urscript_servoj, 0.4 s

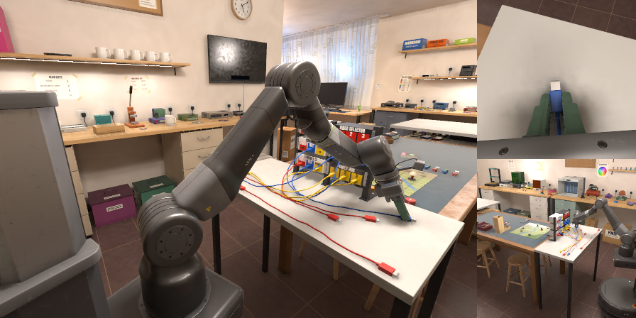R joints 26 54 66 -34 49 80, 609 -431 17, 4 -49 -87, -100 -8 0, 14. Torso joints 330. Base. Camera -196 -368 399, 78 55 -30, 58 -82 0
servoj([0.4491, 0.9432, 1.1494, -0.5980, 0.8626, 1.4007])
rq_move(223)
set_torso([0.330])
set_base([0.000, 0.000, 0.0000])

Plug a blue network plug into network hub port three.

servoj([0.4387, 0.8229, 1.2547, -0.5670, 0.7870, 1.2203])
rq_move(255)
set_base([0.000, 0.000, -0.0002])
